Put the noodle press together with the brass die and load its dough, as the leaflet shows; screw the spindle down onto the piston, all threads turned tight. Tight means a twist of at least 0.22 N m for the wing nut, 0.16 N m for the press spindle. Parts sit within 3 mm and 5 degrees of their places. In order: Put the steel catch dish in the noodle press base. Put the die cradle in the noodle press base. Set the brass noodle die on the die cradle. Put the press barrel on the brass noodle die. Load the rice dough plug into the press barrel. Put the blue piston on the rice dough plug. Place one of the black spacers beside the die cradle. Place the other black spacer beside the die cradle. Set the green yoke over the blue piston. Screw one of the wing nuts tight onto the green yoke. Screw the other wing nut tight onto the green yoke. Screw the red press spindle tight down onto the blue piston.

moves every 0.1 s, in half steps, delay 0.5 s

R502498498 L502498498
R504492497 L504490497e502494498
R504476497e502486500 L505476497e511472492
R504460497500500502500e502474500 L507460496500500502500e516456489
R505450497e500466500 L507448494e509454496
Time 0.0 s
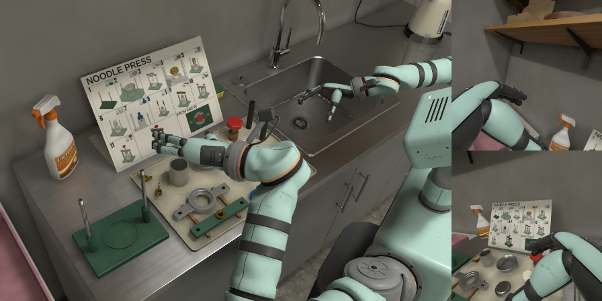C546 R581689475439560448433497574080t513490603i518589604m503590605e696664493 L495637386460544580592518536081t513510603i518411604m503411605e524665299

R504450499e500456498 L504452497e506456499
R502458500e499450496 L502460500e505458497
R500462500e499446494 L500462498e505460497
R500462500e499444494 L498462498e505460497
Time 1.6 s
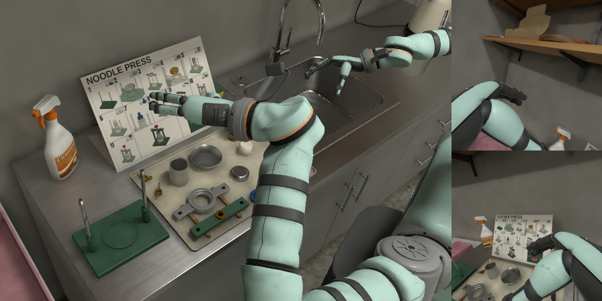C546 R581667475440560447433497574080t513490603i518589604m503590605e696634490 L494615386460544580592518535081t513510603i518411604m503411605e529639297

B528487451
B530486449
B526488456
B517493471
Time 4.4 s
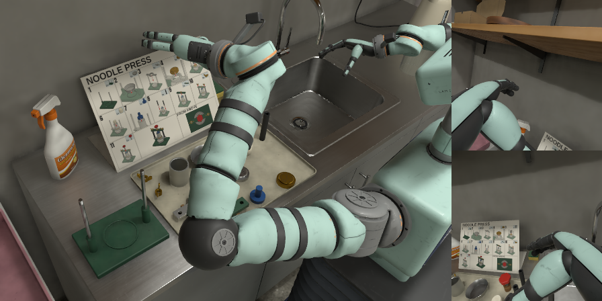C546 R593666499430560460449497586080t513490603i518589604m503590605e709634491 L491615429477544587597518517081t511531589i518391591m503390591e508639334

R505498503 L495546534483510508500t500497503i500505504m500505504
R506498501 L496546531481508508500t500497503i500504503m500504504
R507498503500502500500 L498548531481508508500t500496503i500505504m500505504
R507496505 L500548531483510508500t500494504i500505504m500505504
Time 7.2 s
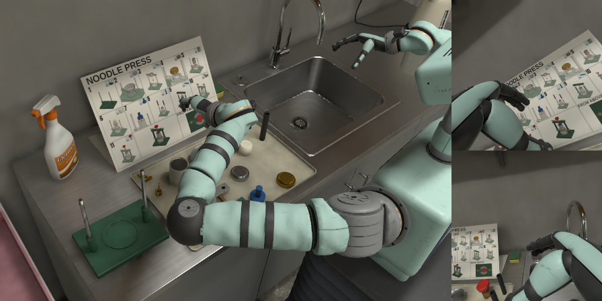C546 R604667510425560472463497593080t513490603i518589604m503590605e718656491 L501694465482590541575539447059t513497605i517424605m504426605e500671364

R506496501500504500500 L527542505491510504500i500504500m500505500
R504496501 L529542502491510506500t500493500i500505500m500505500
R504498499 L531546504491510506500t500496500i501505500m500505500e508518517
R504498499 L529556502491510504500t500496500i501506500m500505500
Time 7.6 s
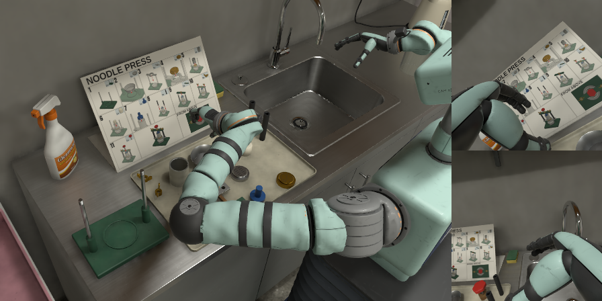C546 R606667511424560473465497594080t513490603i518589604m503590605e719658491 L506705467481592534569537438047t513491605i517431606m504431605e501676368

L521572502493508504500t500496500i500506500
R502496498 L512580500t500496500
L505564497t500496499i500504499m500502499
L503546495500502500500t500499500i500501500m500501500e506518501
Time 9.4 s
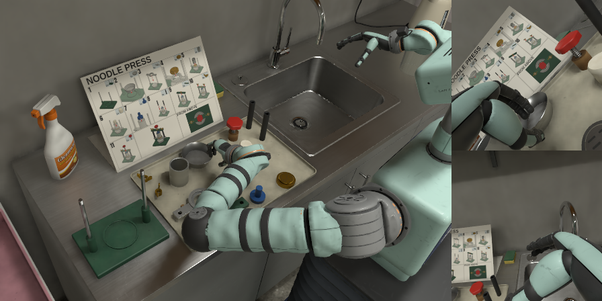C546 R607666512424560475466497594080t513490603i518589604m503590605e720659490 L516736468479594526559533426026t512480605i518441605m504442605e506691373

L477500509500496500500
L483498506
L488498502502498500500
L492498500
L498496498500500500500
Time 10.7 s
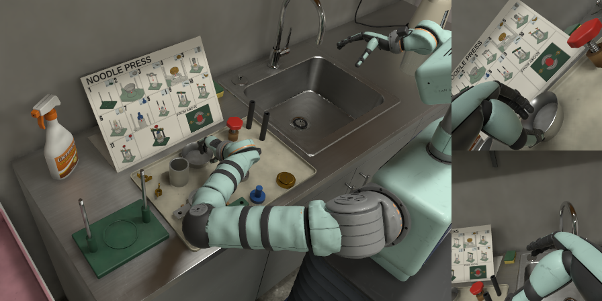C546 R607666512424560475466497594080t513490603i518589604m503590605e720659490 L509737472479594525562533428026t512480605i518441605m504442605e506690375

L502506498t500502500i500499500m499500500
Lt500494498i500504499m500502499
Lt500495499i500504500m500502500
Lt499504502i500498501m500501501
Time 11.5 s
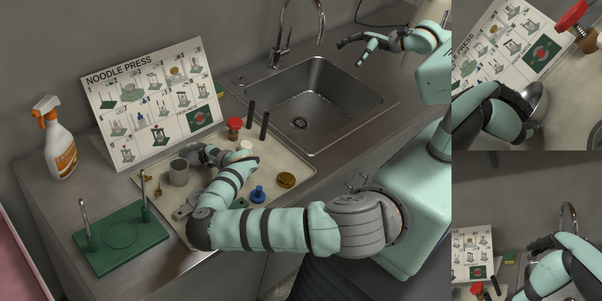C546 R607666512424560475466497594080t513490603i518589604m503590605e720659490 L509746472479594525562533428007t514468602i517449604m503448604e508694375

Lm500505500
Lt501493498i500504499m500501499
Lt502480493i500512496m500504496
Lt504469486i499519493m501508495
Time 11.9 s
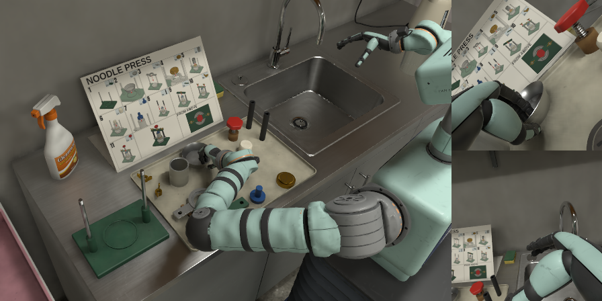C546 R607666512424560475466497594080t513490603i518589604m503590605e720659490 L509746472479594525562533428011t513473604i517448605m503450606e508694375

Lt504472485i499518492m501509495
Lt503476487m501510495
Lt502476487m500511494
Lt501478489i498513494m499511495
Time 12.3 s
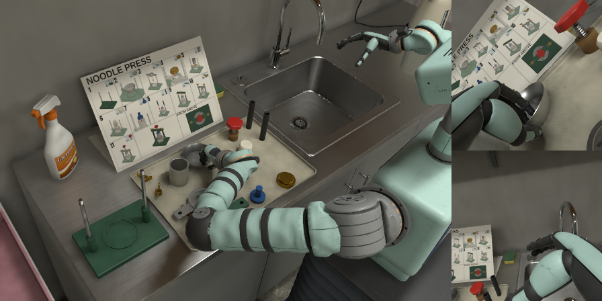C546 R607666512424560475466497594080t513490603i518589604m503590605e720659490 L509746472479594525562533428010t513474604i517447605m503455605e508694375

Lt499484492i497509496m498508496
hold
L500494498t500483492
L500476498
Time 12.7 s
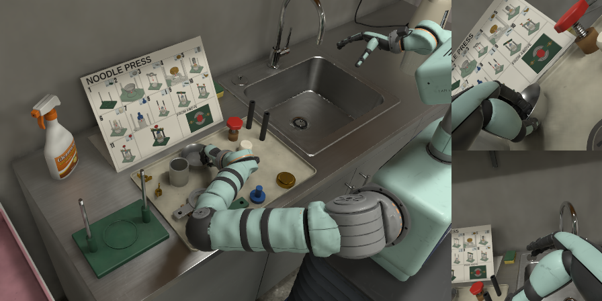C546 R607666512424560475466497594080t513490603i518589604m503590605e720659490 L509746472478594525562533428000t515465602i520454603m506455604e508694375

L499452496
L499424496
L502402498e482450500
L502392498t501482491i500513494m500509495e480440504
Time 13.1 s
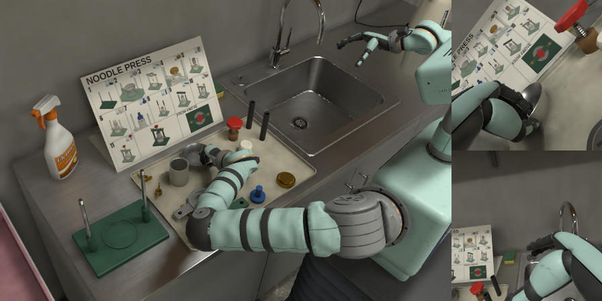C546 R607666512424560475466497594080t513490603i518589604m503590605e720659490 L509746472479594525562533428000t514465603i518454603m504455604e508694375

L500390498t501479489i499515492m500510494e485442505
L500390498t502476487i499517491m500511493e486442503
L499390494t501476487i496515492m500512493e488438500
L492394483500496500500m500514492
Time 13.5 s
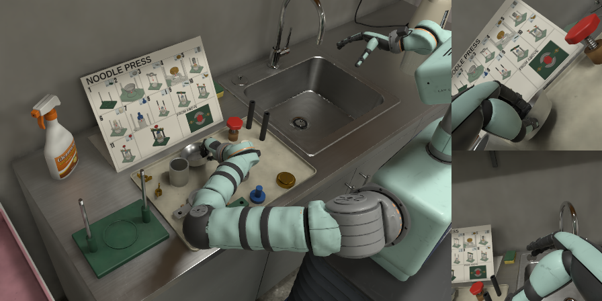C546 R607666512424560475466497594080t513490603i518589604m503590605e720659490 L509736472479594525562533428000t514465602i517453604m504456604e506690374

L483398469500492502500i498515492m500513493
L471412449502486502500
L462432432503482504500
L454454418501478506500
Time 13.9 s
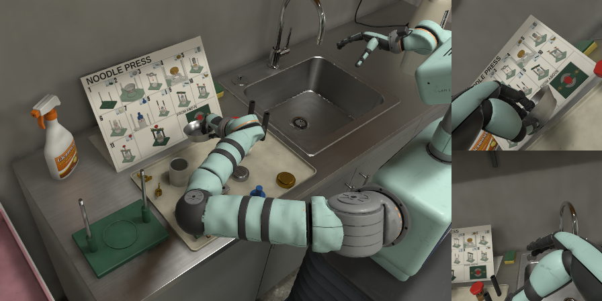C546 R607666512424560475466497594080t513490603i518589604m503590605e720659490 L509713472479594525562533428000t515465602i522455603m504454605e503677375

L449470410501476506500
L446480407503474504500
L446484407503474504500e510470420
L446488407501474506500
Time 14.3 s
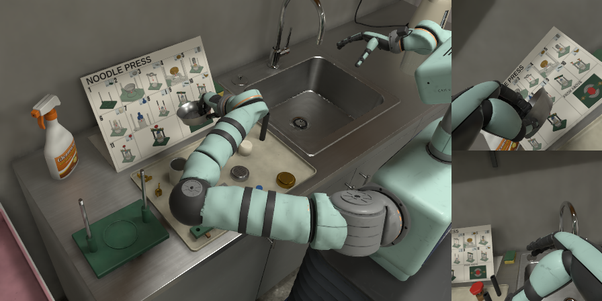C546 R607666512424560474466497594080t513490603i518589604m503590605e720659490 L505691465476594525566534433000t514464602i518454603m504455605e500664370

L446488407501474506500
L448488407501474506500
L448488407503474505500
L449500410503474505500
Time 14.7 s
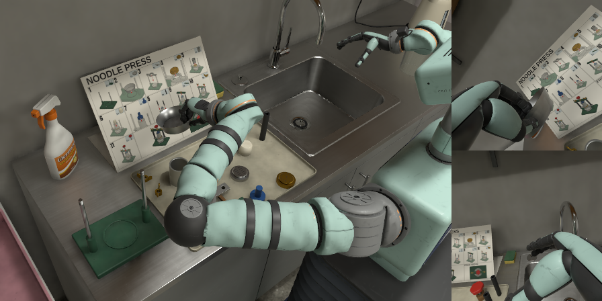C546 R607666512424560475466497594080t513490603i518589604m503590605e720659490 L494684447469592522575538446000t515464602i518454603m504455605e500658353

L452514414501476504500
L458534427501480504500
L468556445501484504500
L480580463500488502500
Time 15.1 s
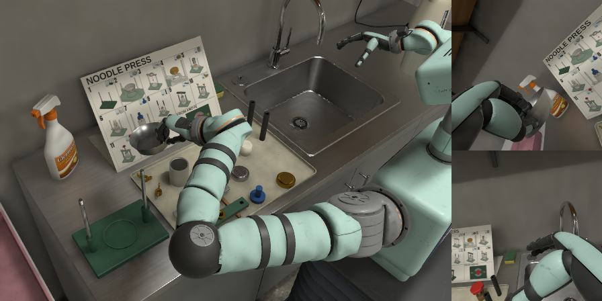C546 R607666512424560475466497594080t513490603i518589604m503590605e720659490 L480681424461590516583543464000t515464602i518454603m504455605e506650331

L490594480500494502500t501477488i498516492
L496600491
L501602496e485550515
L504600499e484550524
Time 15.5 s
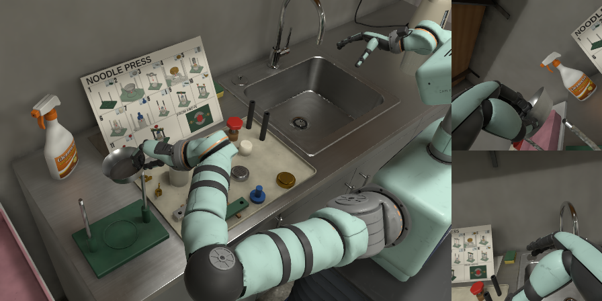C546 R607666512424560475466497594080t513490603i518589604m503590605e720659490 L470685408456589512586545477000t515464602i518454603m504455605e511647323

L504590499e489554517
L504570497e495550513
L504550497e496532511
L504532499
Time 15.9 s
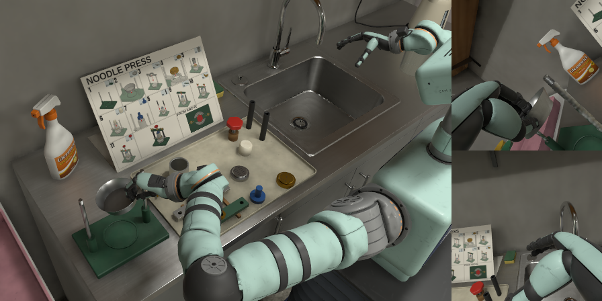C546 R607666512424560475466497594080t513490603i518589604m503590605e720659490 L467706403455589510587546482000t515464602i518454604m504456605e510655323

L502518500
L502508498
Lt500478488i499517491m500513492
hold
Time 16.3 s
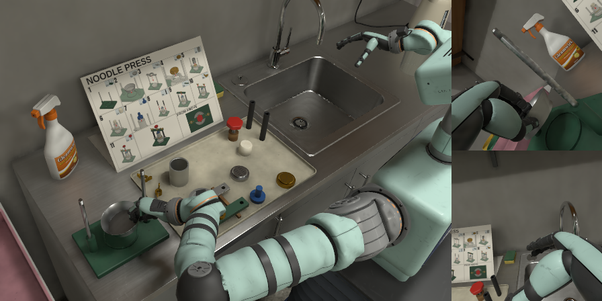C546 R607666512424560475466497594080t513490603i518589604m503590605e720659490 L467728403455589509587546482000t515464602i518453604m504456605e507668327

L502496500
L500500502
L498514509
L495528513
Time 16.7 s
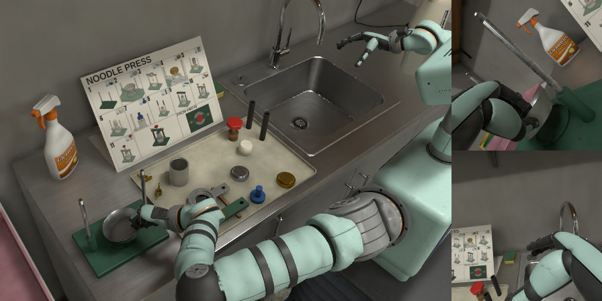C546 R607666512424560475466497594080t513490603i518589604m503590605e720659490 L467732403455589510587546482000t515464602i518453604m504456605e507669328

L494528509i501518490m501510493
L494520501t499479488
L493514497
L493510497
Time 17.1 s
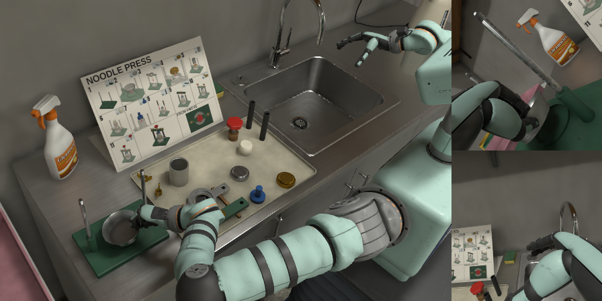C546 R607666512424560475466497594080t513490603i518589604m503590605e720659490 L467732403455589510587546482000t515464602i516453604m503457604e507670328

L498510498
L500508498
L500506498
L502504498t498477488i500516492m501510495
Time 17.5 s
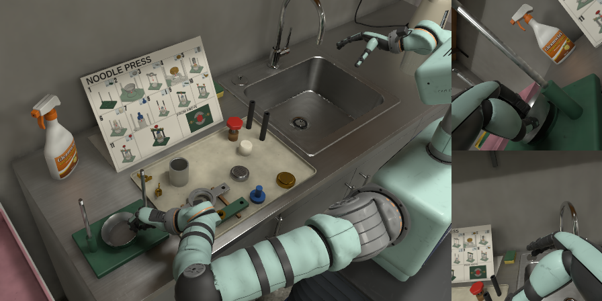C546 R607666512424560475466497594080t513490603i518589604m503590605e720659490 L465739405455589509587546482000t515464602i516453604m503457604e506675331

L502502498
hold
L502500498
hold
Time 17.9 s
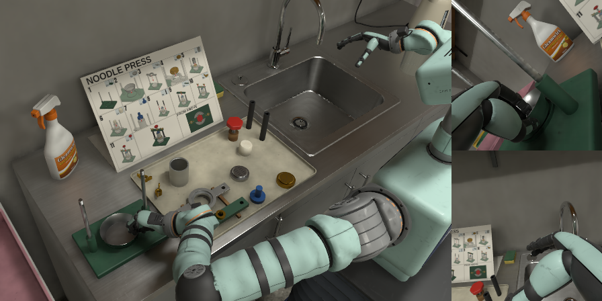C546 R607666512424560475466497594080t513490603i518589604m503590605e720659490 L464741405455589510587546482000t514465602i517455603m503457603e506677331

hold
L500500502
L501496506
L501500506
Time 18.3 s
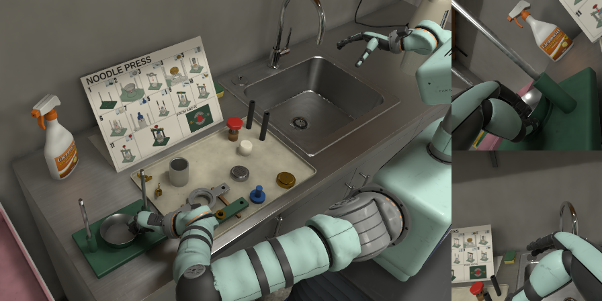C546 R607666512424560475466497594080t513490603i518589604m503590605e720659490 L464742405454588509587547482000t514465603i516456603m506457604e506677332

L500502502
hold
hold
L498498500
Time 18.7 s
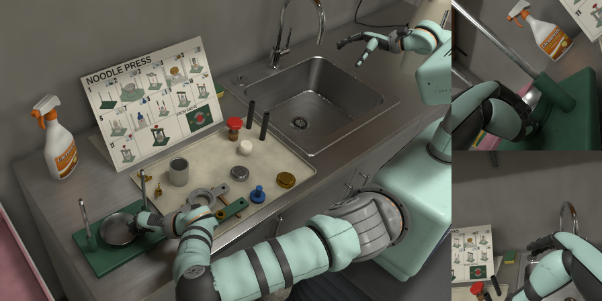C546 R607666512424560475466497594080t513490603i518589604m503590605e720659490 L464742405455589510587546482000t514466603i516456603m506457604e506677332

L498494500m498511493
L498496500
L500498500
L502498498
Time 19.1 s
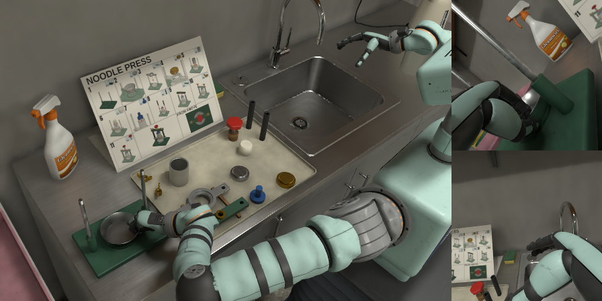C546 R607666512424560475466497594080t513490603i518589604m503590605e720659490 L464743406454588510587547482000t514465603i516456603m506457604e506678332

Li501516491m501509495
hold
hold
Lt498488495i500508496m502505498
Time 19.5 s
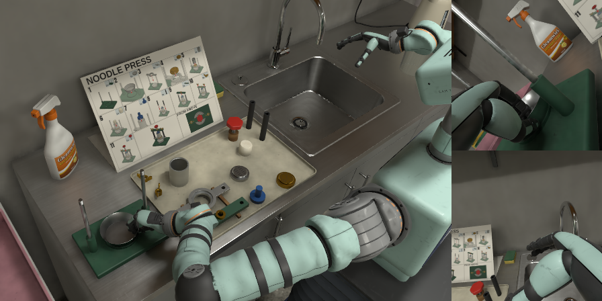C546 R607666512424560475466497594080t513490603i518589604m503590605e720659490 L464742406455589510587546482000t514465603i515456603m503457604e506678333

Lt499500500i499501500m501500500
L500496500t499501500i499499500m500499500
L500494500t499502500i499499500m500498500
L500480498i499498500m500498500
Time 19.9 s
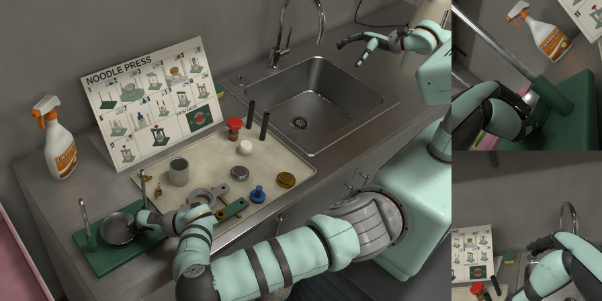C546 R607666512424560475466497594080t513490603i518589604m503590605e720659490 L464742406455589510587546482000t514465603i517455603m502457604e506678332

L501466496t499499500i499500500m500500499
L509468484500502498500t499505500i499494500m499493500
L514478469497504495500i500495500m500494500
L524488460496508491500t499513500i501488501m500488501
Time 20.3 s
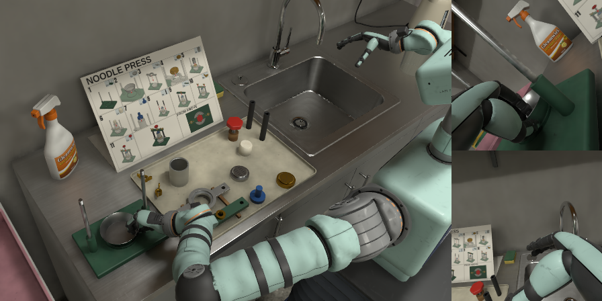C546 R607666512424560475466497594080t513490603i518589604m503590605e720659490 L464742406455589510587546482000t514468603i516454604m502456604e506678332

L537494460495512487500t500506501i502493501m501494501e512452469
L549496482495514485500t500508501i502490501m501491501
L561494508495514485500t500503501i501495501m501496501
L569494537493516485500t500508501i501490501m501491501
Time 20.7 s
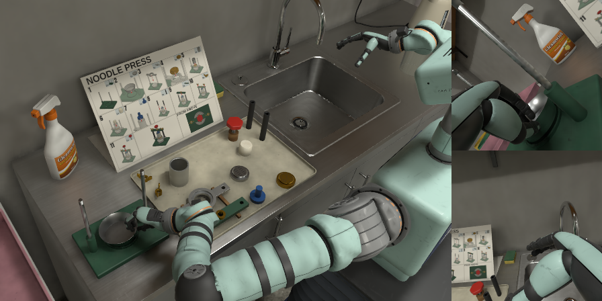C546 R607666512424560475466497594080t513490603i518589604m503590605e720659490 L465737403456590509587545480009t513471603i515449604m502451604e507672328

L573494558492516483500t500503500i500497500m500497500
L569496569492514483500t500507500i500493500m500493500
L562496575492516483500t500502500i500498500m500499500e479528555
L557494580494516483500t500507500i500493500m500493500e478524564
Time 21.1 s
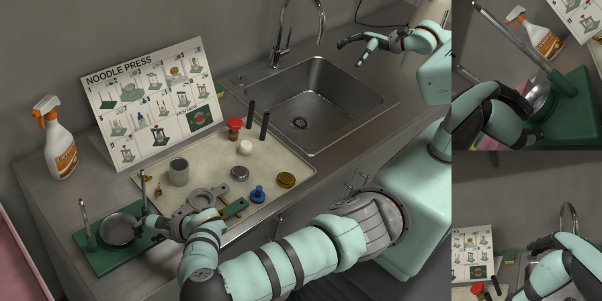C546 R607666512424560475466497594080t513490603i518589604m503590605e720659490 L476736399467594510589535470028t513480604i517439605m503441605e509665323

L553494581494516483500t500503500i500498500m500498500e481526567
L551494577495514485500t500507500i500493500m500493500e484522571
L545496570495512487500t500502500i500498500m500498500
L534498554496510491500t500507500i500493500m500493500
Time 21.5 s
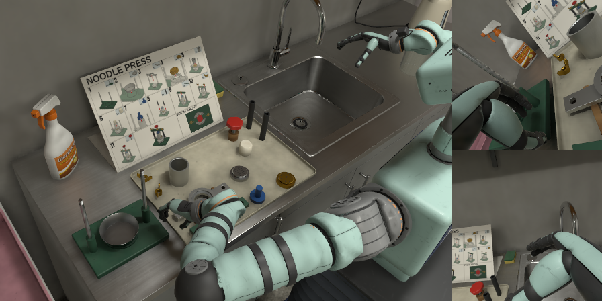C546 R607666512424560475466497594080t513490603i518589604m503590605e720659490 L490736411478597507588523459038t513485604i518433605m503436605e506669329

L524504536498508492500t500511500i500489500m500489500
L512510518t500516500i500485499m500484500
L505510505t500518497i500483495m500482498
L502506498t500514496i500489495m500486497
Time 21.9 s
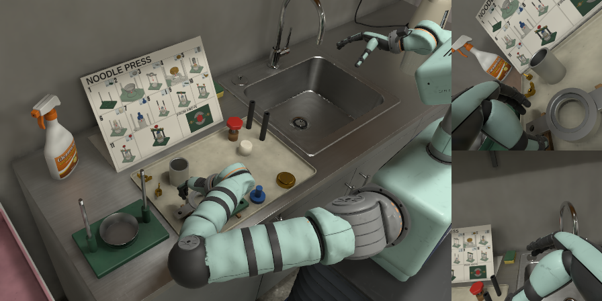C546 R607666512424560475466497594080t513490603i518589604m503590605e720659490 L502735429490599504585510448049t512491605i518427605m503431605e502674345

Li500495498
Li500498499
hold
L502500500
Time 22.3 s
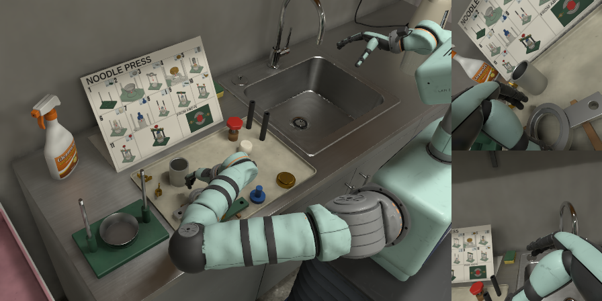C546 R607666512424560475466497594080t513490603i518589604m503590605e720659490 L507738437495600503583505444081t512506604i518411604m503414605e501678354

L502510500
L500520498t500499500i500501500
L500524498t500499501m500501501
L500524498t500498501m500502501
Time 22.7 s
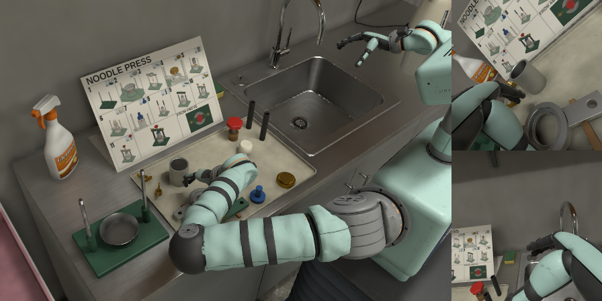C546 R607666512424560475466497594080t513490603i518589604m503590605e720659490 L507738436495600503583506444081t512515601i518407602m503406603e502679354

L500520498t500497501i500504501m500501500
L502514498t501499500i500501500m500501500
hold
Lt500501500i500498500m500500501
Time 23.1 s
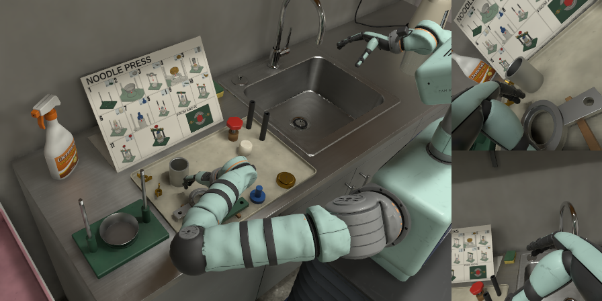C546 R607666512424560475466497594080t513490603i518589604m503590605e720659490 L507742437495600503583505444081t512514601i518408602m503406603e502681354

Lt500499501i500499500m500502501
Lt500494503i500505503m500507502
L500498498t500489502i500512502m500512501
Lt500489502i500511502m500511501
